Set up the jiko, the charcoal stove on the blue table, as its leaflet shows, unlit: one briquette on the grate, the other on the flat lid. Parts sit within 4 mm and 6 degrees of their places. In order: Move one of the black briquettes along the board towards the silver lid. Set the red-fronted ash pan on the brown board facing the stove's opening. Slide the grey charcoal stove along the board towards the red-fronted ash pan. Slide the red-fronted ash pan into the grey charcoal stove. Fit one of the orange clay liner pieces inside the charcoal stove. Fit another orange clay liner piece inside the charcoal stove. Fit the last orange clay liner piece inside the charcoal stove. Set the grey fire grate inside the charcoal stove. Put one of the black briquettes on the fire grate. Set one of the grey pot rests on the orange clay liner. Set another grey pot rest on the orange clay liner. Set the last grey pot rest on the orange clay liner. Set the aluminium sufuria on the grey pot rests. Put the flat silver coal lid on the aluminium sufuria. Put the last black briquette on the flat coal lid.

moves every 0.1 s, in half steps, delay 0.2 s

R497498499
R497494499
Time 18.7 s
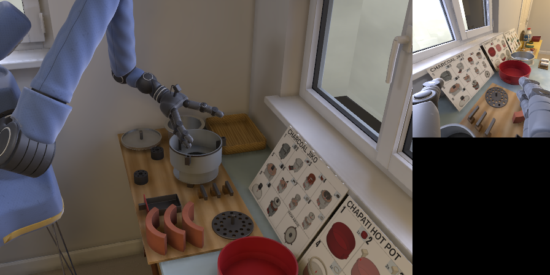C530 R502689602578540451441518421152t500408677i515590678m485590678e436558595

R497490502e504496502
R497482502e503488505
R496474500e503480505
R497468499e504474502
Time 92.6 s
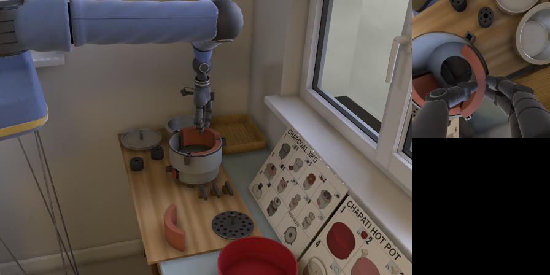C530 R500721662500600500526500597012t500482676i515517678m485517677e512585566

hold
R498496501t500518492i500485495m500486495
R497496499t500506498i500495499m500495499
Rt500499500i500501500m500501500
R497492499t500498500i500502500m500502500
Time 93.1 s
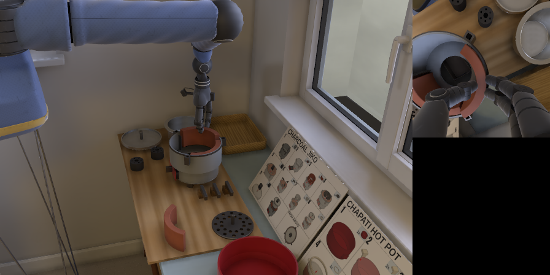C530 R500721662500600500526500597013t500482676i515517678m485517678e512585566

R498490501t500498499i500503499m500503499
R497488499t500494500i500508500m500507500
R496474498
R494458487500502500500t500496501i500505500m500505501
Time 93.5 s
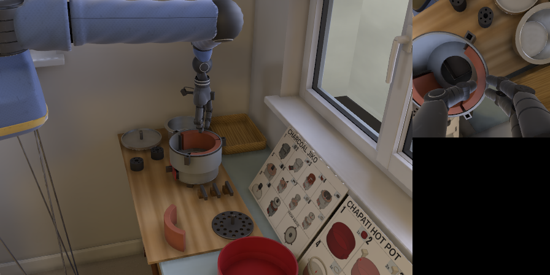C530 R500720662500600500526500597018t500479676i515520678m485519677e512585566

R488456451507506493500
R481468413515510486500t500499500e530470394
R477480387524514478500t500499500e531472365
R471492379530516472500e526492354
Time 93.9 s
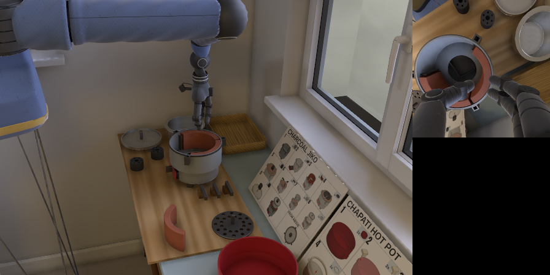C530 R499713655504600504529495596029t500474677i515526678m485525678e515581559

R470498377530516472500e516514353
R467510376524516478500e508528363
R471508379515516486500e502520379
R474506379504516495500
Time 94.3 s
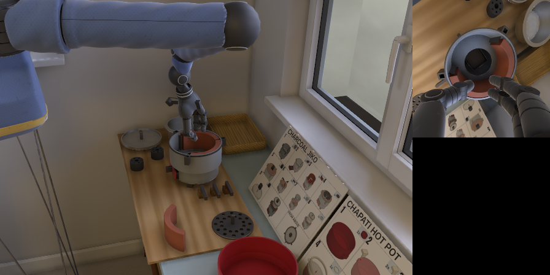C530 R494711630524594523536470588030t500473677i515526678m485525678e520578530

R473510378498516501500
R475510377497518502500e489510400
R474510375495518503500e486506402
R475508377495518503500e482504400
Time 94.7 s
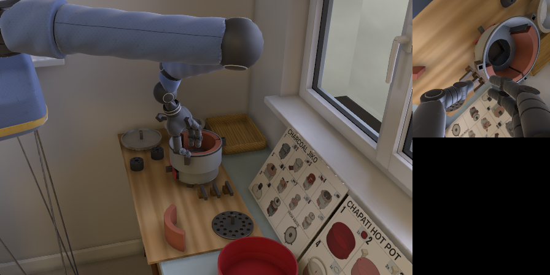C530 R489713604530593523545465582030t500473677i515526678m485525678e520581507

R473510378495516503500e476504397
R475510381494516501500
R476512383494518501500
R475518386494518501500
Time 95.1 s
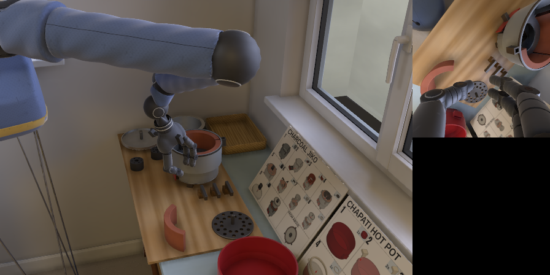C530 R485715577530594517556468577030t500473677i515526678m485525678e516582486

R476524390492516510500e447530375
R476532394488514522500e440534370
R484544406487512532500
R488556428488510538500
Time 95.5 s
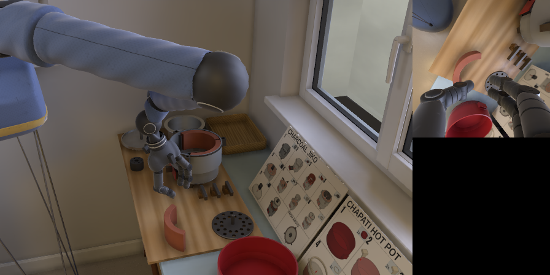C530 R480720553527596509566475571030t500473677i515526678m485525678e508586464

R494554461492506533500
R499544487494504525500
R499524498497502514500
R498506501499500506500
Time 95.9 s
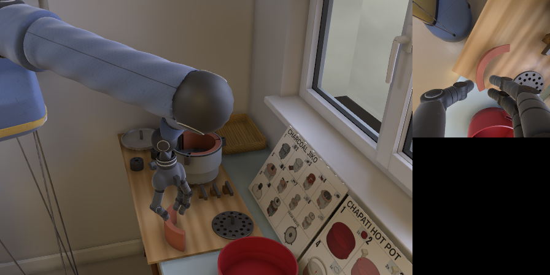C530 R478732539504600501574496568030t500473677i515526678m485525678e501590449

hold
hold
hold
hold
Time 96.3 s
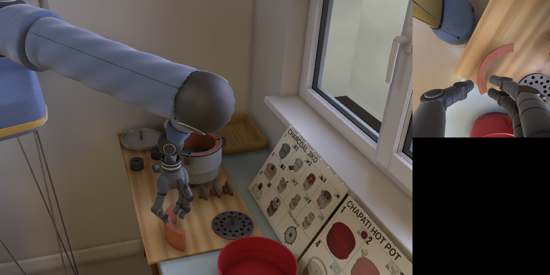C530 R478734539500600500574500567030t500473677i515526678m485525678e501591450

R498498501
hold
hold
R498498501
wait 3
R497512502t500498500i500502500m500502500
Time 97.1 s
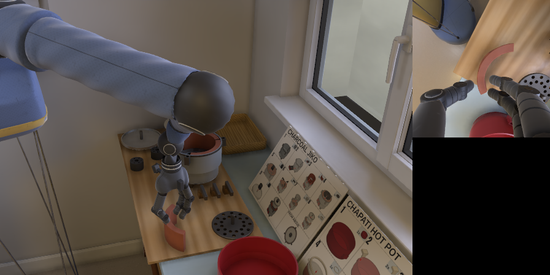C530 R478734539500600500574500567030t500473677i515526678m485525678e501591450

R497528502
R497538499m500502500e501516506
R498538501e503514505
R497534502e502514503
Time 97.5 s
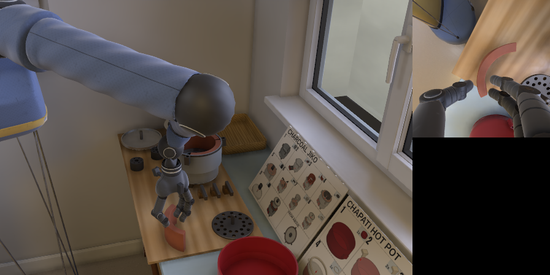C530 R478738539500600500574500567033t500472677i515527678m485527678e501593451

R496526500e499514503
R497512499
R497504499
hold
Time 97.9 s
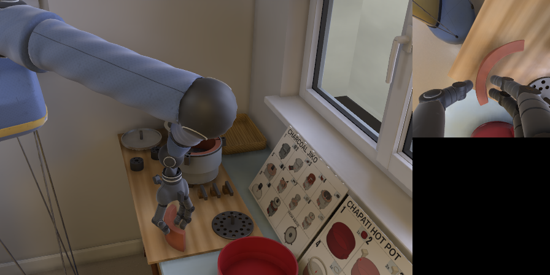C530 R478745539500600500574501567034t500471677i515528678m485527678e502596454

hold
Rt500504500i500495500m500495500
Rt500505500
Rt500505500i500495500m500494500
Rt500505500i500495500m500494500
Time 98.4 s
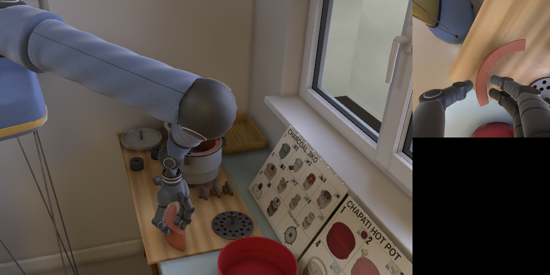C530 R478746539500600500574500567032t500472677i515527678m485527678e502596454

Rt500505500i500495500m500494500
Rt500501500i500495500m500494500
Rt500499500i500495500m500499500
Rt500506498i500496499m500495498
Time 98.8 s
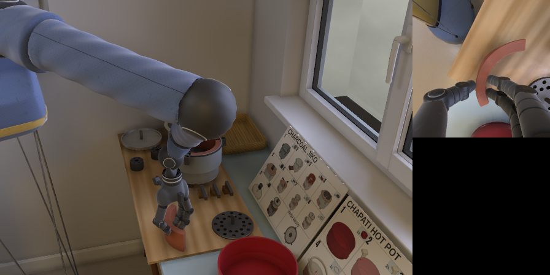C530 R478746539500600500574500567020t500478677i515520678m485520679e502596454

Rt500517494i500490496m500488495
Rt500525489i500483492m500481492
R497492502t500527487i500481491m500479491
R497474502t500526488i500481492
R498448504
R497416511
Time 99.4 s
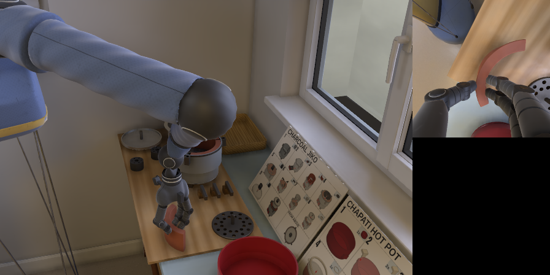C530 R478745539500600500574500567016t500480676i515518678m485518678e502596454

R498392523501502502500i500480491m500478491e496452486
R497382544e511444510
R499384567500500500500
R498400591
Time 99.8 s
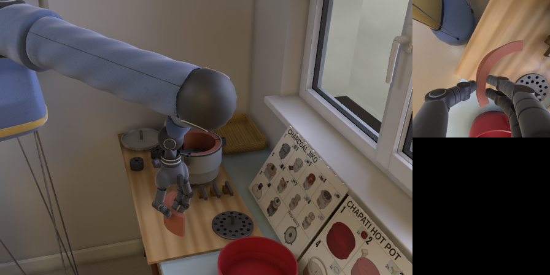C530 R478725544499600500575500567016t500480676i515518678m485519678e503587452

R498420605
R498438621e550468617
R499452626e545470628
R497462627e538478625
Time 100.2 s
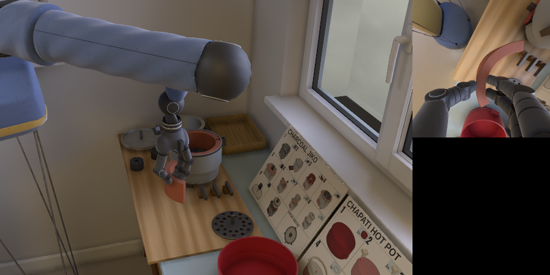C530 R478709561500600500574500567016t500480676i515518678m485519678e510581466

R497464627e528486620
R497466627e521488617
R497466627502502499500e516484615
R497468627
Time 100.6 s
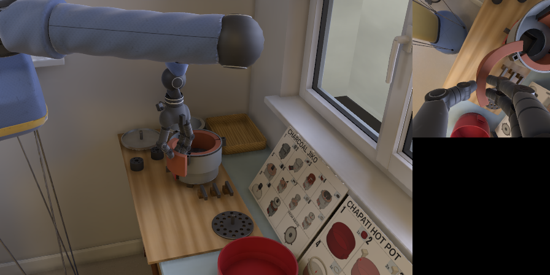C530 R478702591499600499574501567016t500480676i515518678m485519678e519575502

R497474623
R497488615e500500597
R498500603
R498516568
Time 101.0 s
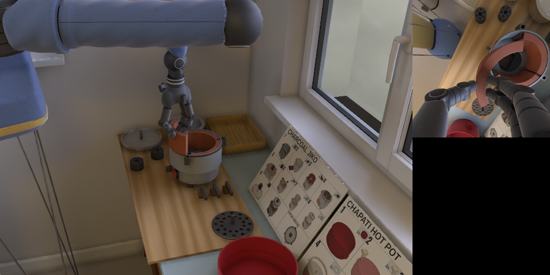C530 R478698614500600499575501566016t500480676i515518678m485519678e520573522

R497524533
R497518507
hold
hold
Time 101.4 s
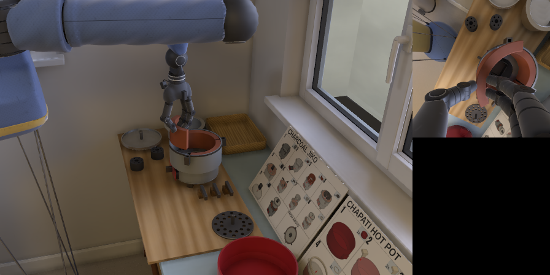C530 R478702627500600499575501566016t500480676i515518678m485519678e519576536

hold
hold
R498500501511500498500
R499506498518500496500
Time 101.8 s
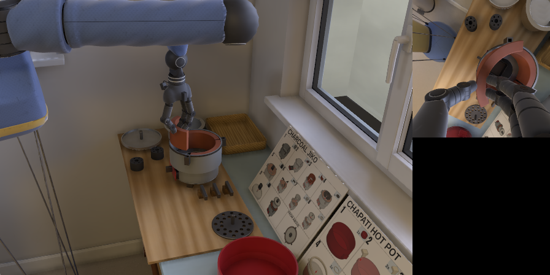C530 R478702627500600500575500566016t500480676i515518678m485519678e519577537

R500512496515498498500t500524489i500479490
R499516498e499510484
R498514501
R495508503
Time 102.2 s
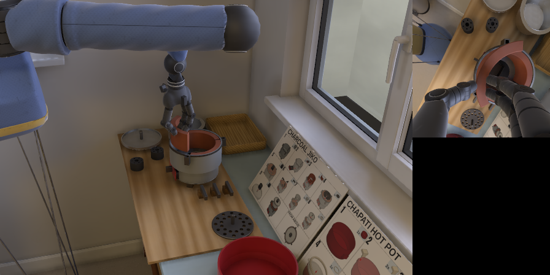C530 R478705627501600508574494567016t500480676i515518678m485519678e520580530

R493504500
R494504499
R496508498
R497512499
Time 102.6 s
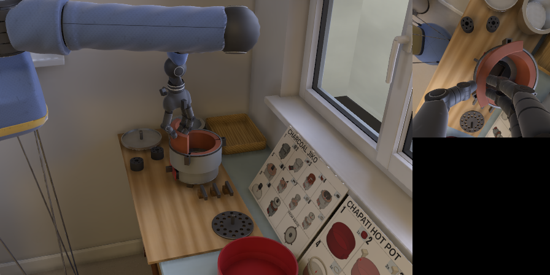C530 R478708627501600508574494567016t500480676i515518678m485519678e520581531

R496520500
R496528500
R496534500
R498532501
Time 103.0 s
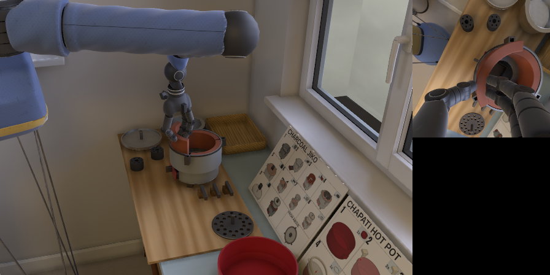C530 R478712627501600508574494567016t500480676i515518678m485519678e520583531

R498526501
R497518499
R498508501
R498502501
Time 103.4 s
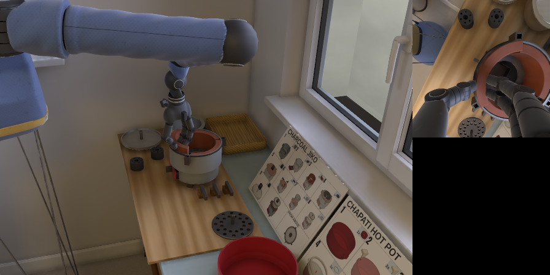C530 R478720627501600508574494567016t500480676i515518678m485519678e519590531

hold
hold
hold
R498498501500500500500t500512496i500489496m500489496
Rt500501500i500499500m500499500
